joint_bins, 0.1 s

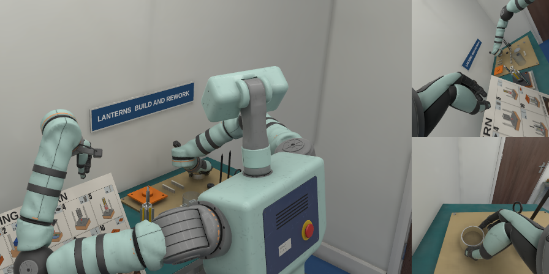R joints 91 57 -115 71 -144 93 -24, 606 -477 14, 51 -34 -79, -56 -83 -1, 29, tips 13 10 105, 13 66 105, 5 37 55. L joints 60 52 8 123 139 -132 59, 426 199 324, 10 -14 -99, -58 80 -17, 9, tips 13 -29 105, 18 -50 105, 4 -50 106. Torso joints 202. Base. Camera -573 1013 957, 57 -73 -39, -78 -63 5

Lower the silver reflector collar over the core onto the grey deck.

132 131 127 133 127 129 127 44 128 128 128 128 128 128 128 128 128 128 128 128 128 128 128 128 26 128 128 128 128 128 128 128 128 128 128 128 128 128
